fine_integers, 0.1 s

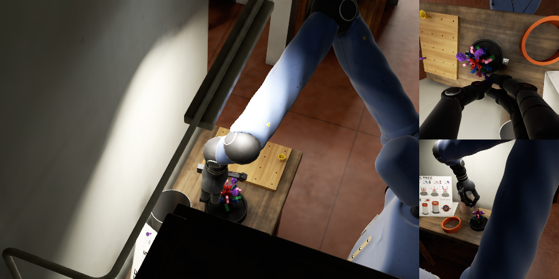R 588 90 141, 13 -17 -98, -25 95 -20, 0, tips 0 -6 174, 15 9 177, -15 3 175. Camera 110 1013 1655, 30 -56 -78, -87 -49 2
58775,8976,14052,-3949,29902,-2882,0,0,-590,17434,1517,904,17728,-1517,266,17507

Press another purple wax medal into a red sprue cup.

58657,8598,13654,-3969,29901,-2813,0,0,1562,16174,1517,-1396,16528,-1517,-1132,16753
